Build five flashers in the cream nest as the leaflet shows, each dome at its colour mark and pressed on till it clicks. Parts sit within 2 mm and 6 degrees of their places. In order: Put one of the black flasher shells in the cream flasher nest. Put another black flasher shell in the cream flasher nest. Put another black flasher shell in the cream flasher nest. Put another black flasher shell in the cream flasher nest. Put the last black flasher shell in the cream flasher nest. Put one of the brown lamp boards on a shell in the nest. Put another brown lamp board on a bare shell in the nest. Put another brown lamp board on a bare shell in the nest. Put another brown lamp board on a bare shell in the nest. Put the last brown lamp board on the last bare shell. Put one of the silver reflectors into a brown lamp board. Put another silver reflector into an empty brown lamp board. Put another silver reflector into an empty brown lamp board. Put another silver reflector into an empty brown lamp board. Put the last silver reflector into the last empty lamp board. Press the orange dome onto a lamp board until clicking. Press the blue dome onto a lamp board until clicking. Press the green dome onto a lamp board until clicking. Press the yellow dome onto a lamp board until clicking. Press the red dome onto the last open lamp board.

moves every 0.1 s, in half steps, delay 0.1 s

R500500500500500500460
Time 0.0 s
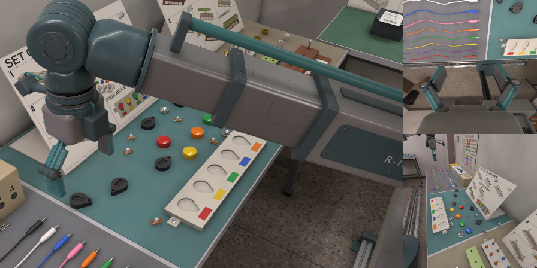C539 R463620370500600500550500586096e487570369

R496500508500498500460
R493500520500496500460
R483514540500490500500
R476538561500484500462
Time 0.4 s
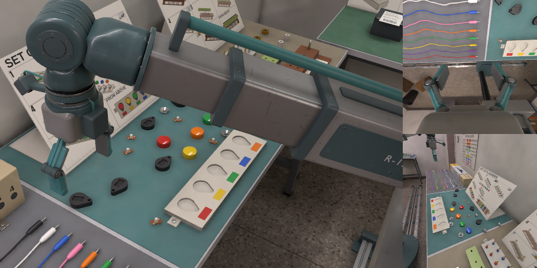C539 R462620371500600500549500587082e486570370

R467568580500480500500
R463592590500478500500
R462606596500478500500
R461614597500476500500
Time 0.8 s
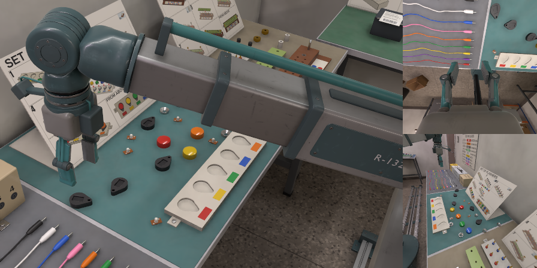C539 R457631384500600500540500592050e482577380

R462616599501476502500
R461616597501476502500
R462610599501476502500
R462600599500476500500
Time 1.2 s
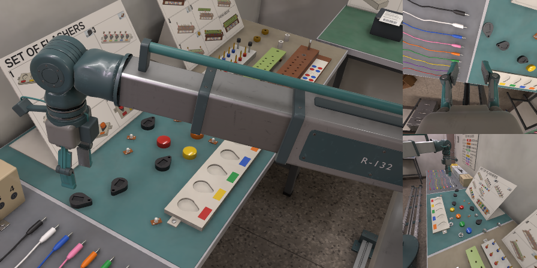C539 R451649400500600500527500596050e476593394

R465584589500478500500
R469566578500482500500
R476548558503486500500
R484532539503490500500
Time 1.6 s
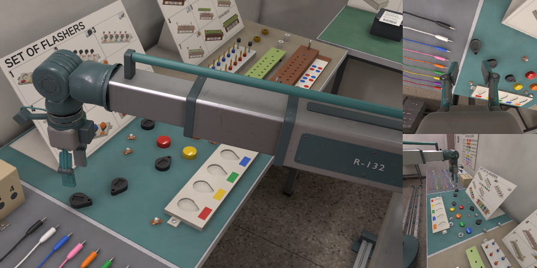C539 R445663414500600499515501599050e470606407

R491518522
hold
R500504503
hold
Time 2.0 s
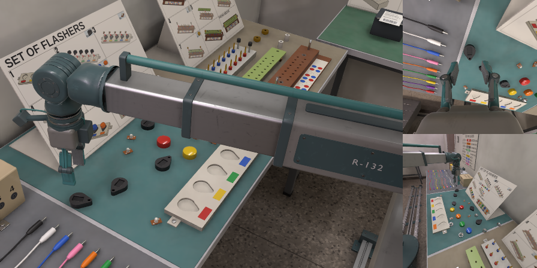C539 R443666418500600500512500599050e467609411

hold
hold
R500510500
R499522498
R499544498
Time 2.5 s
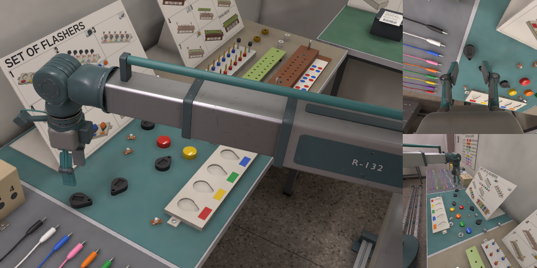C539 R444667418500600500512500599050e467610411

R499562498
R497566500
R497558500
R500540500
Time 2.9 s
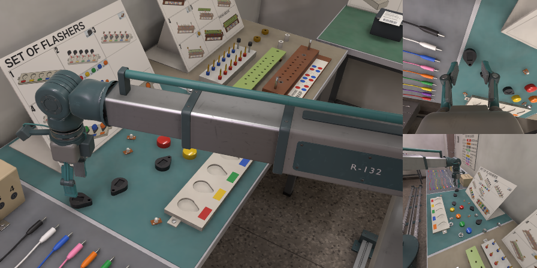C539 R443676418500600500512500599050e467617411

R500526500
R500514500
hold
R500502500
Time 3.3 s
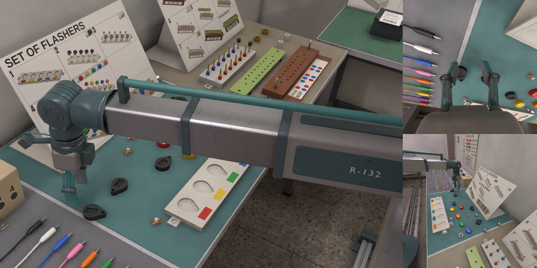C539 R443681418500600500512500599050e467622411

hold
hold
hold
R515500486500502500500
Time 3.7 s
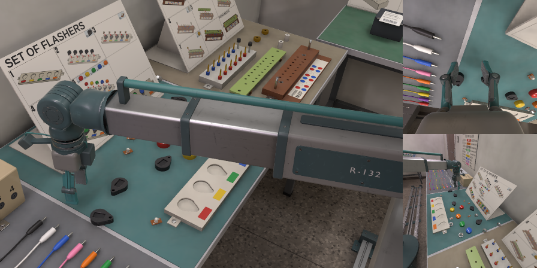C539 R443681418500600500512500599050e467622411

R532500473500504500500
R550500457500508500500
R560500450500508500500
R553504457500508500500
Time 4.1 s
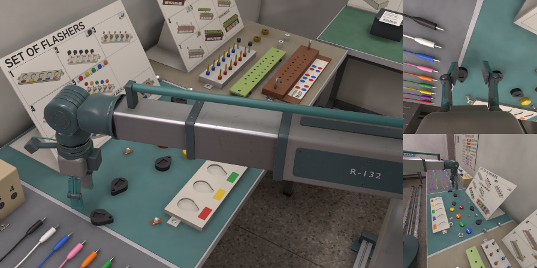C539 R448681413500600500515500599050e471622408

R537506470
R520506483
hold
hold
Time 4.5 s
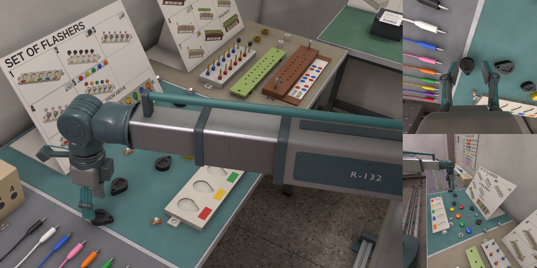C539 R454682408500600501517499599050e478622402

hold
hold
R510500493
R518502487500502500500
R516508485
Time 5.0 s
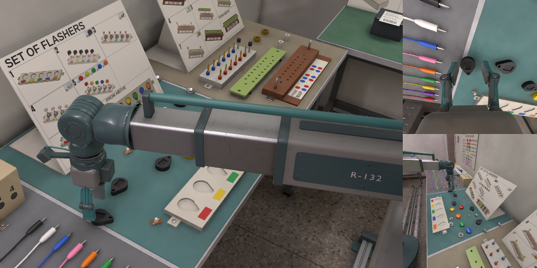C539 R455682408500600500517500599050e479622402

R510516490
R503522498
R502524499
R500518500
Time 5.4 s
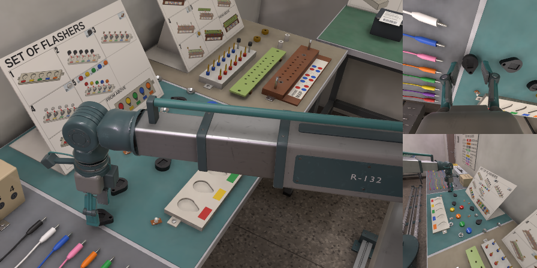C539 R457684406500600501518499598050e481624400

R500512500
hold
R500504500
R500502500500500500477
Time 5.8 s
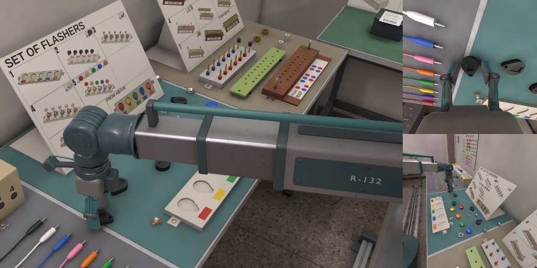C539 R457686406500600500518500598050e481626400

hold
hold
hold
hold
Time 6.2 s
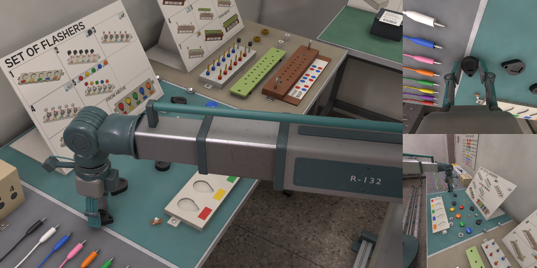C539 R457686406500600500518500598037e481626400

hold
hold
hold
R500482500
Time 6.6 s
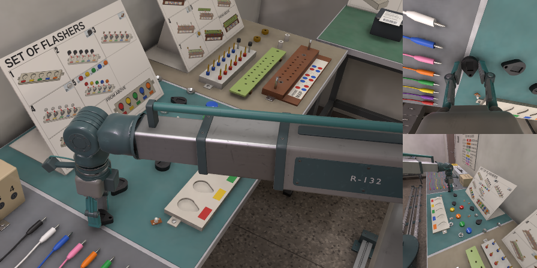C539 R457686406500600500518500598037e481626400

R503464500
R518452504500504500500
R540456510500508500500
R573470517500516500500
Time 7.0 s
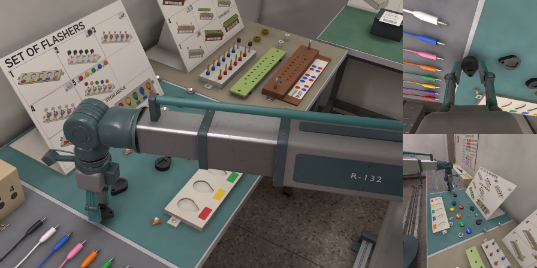C539 R458681406500600501519499598037e481623400

R602484523500522500500
R625494526500528500500
R637498529500530500500
R641500531500530500500
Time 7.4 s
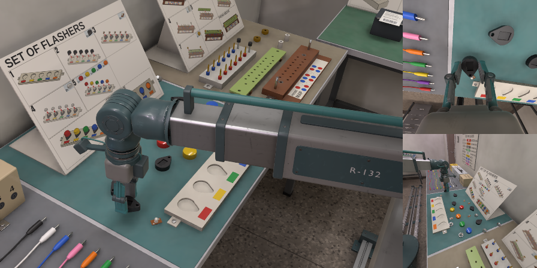C539 R474678410500600500531500595037e495619403

R638500531500530500500
R625504526499528498500
R605506523499522498500
R575510516500516497500
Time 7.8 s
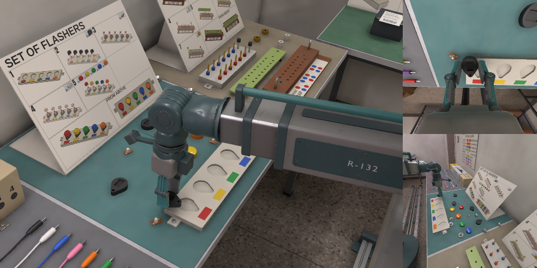C539 R496678415499600500546500589037e517619406

R546512511502510499500
R524510505
hold
R503502500
